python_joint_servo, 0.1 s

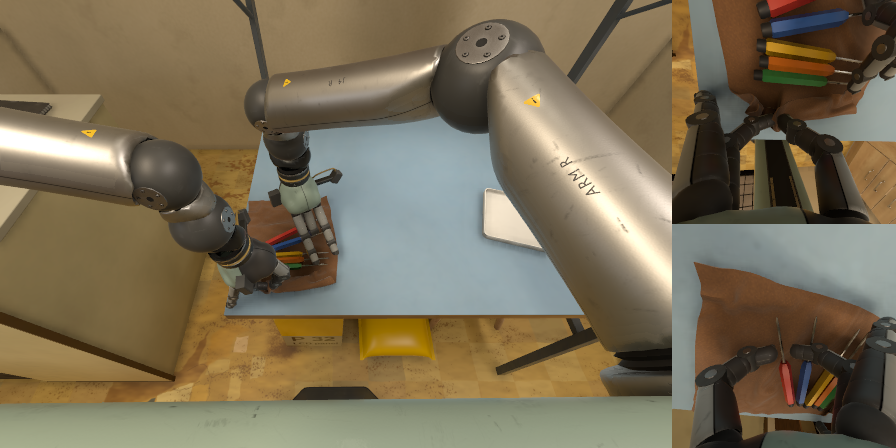R joints 99 -10 -118 68 -70 25 -40, 516 65 4, -12 -6 -99, -87 -47 13, 12, tips 0 -16 129, 23 99 133, 0 14 130, -23 100 132. L joints 104 42 -116 138 -60 -9 -81, 367 119 33, 7 -20 -98, 12 -97 21, 0, tips 0 0 143, 23 -84 143, 0 -16 145, -23 -86 142. Torso joints 679. Base. Camera 127 1 574, 57 -1 -82, -1 -100 0
right.servo_j([1.727, -0.172, -2.061, 1.194, -1.226, 0.429, -0.703])
right.gripper.move(0.012)
right.move_thumb(0.000, -0.016, 0.129)
right.move_index(0.023, 0.099, 0.133)
right.move_middle(0.000, 0.014, 0.130)
right.move_ring(-0.023, 0.100, 0.132)
left.servo_j([1.823, 0.733, -2.018, 2.410, -1.045, -0.163, -1.419])
left.gripper.move(0.000)
left.move_thumb(0.000, 0.000, 0.143)
left.move_index(0.023, -0.084, 0.143)
left.move_middle(0.000, -0.016, 0.145)
left.move_ring(-0.023, -0.086, 0.142)
torso.move(0.679)
base.move(0.000, 0.000, 0.000)

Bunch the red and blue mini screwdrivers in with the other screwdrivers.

right.servo_j([1.725, -0.172, -2.062, 1.193, -1.225, 0.428, -0.703])
right.gripper.move(0.010)
right.move_thumb(0.000, -0.014, 0.129)
right.move_index(0.023, 0.103, 0.129)
right.move_middle(0.000, 0.012, 0.130)
right.move_ring(-0.023, 0.104, 0.128)
left.move_thumb(0.000, -0.021, 0.128)
left.move_index(0.023, -0.088, 0.139)
left.move_middle(0.000, 0.018, 0.125)
left.move_ring(-0.023, -0.089, 0.139)
